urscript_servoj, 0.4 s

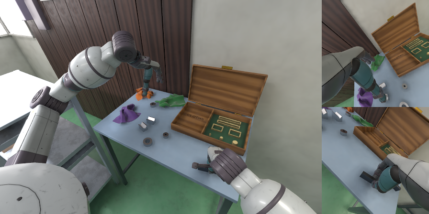R joints 102 59 -64 130 -123 78 -129, 656 -168 882, -1 1 -100, 96 28 0, 5, tips 22 47 152, 29 73 154, 6 72 155. L joints 137 47 -68 103 74 -97 52, 765 192 1180, 0 0 -100, -100 0 0, 119, tips 22 14 152, 30 -130 154, 6 -130 154. Torso joints 299. Base. Camera 239 -205 1554, 65 45 -61, 52 -85 -8
servoj([1.7868, 1.0368, -1.1105, 2.2660, -2.1458, 1.3647, -2.2516]) # right
rq_move(243) # right
set_thumb([0.022, 0.047, 0.152]) # right
set_index([0.029, 0.073, 0.154]) # right
set_middle([0.006, 0.072, 0.155]) # right
servoj([2.3915, 0.8202, -1.1862, 1.8022, 1.2940, -1.6871, 0.9088]) # left
rq_move(0) # left
set_thumb([0.022, 0.014, 0.152]) # left
set_index([0.030, -0.130, 0.154]) # left
set_middle([0.006, -0.130, 0.154]) # left
set_torso([0.299])
set_base([0.000, 0.000, 0.0000])

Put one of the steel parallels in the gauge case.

servoj([1.8406, 1.0220, -1.0777, 2.2592, -2.0836, 1.4209, -2.2536]) # right
rq_move(255) # right
set_thumb([0.025, 0.077, 0.139]) # right
set_index([0.029, 0.052, 0.145]) # right
set_middle([0.007, 0.061, 0.149]) # right
servoj([2.3914, 0.8210, -1.1859, 1.8030, 1.2943, -1.6870, 0.9089]) # left
